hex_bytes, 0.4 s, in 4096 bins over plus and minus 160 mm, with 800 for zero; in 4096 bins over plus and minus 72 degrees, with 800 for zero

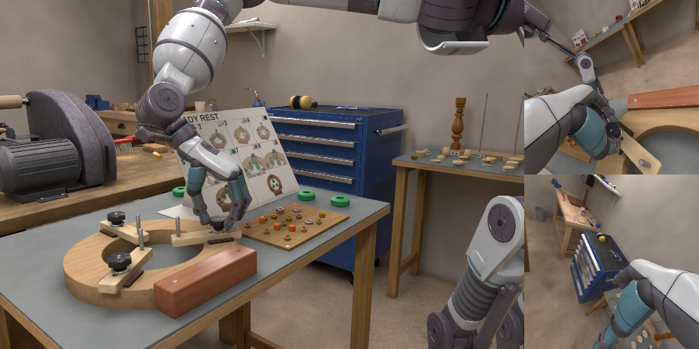R 533 -200 1516, 0 100 0, -5 0 100, 119, tips 21 -14 152, 30 130 154, 6 130 155. L -93 290 801, 0 100 2, -99 0 12, 31, tips 20 -32 153, 33 -83 154, 9 -84 154. Base. Camera 373, 0 24 97, 100 0 0

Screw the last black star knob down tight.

80080080080080080000080080080080080080080080080080480780E806808CF1DD1800800800800800800800800800800800800
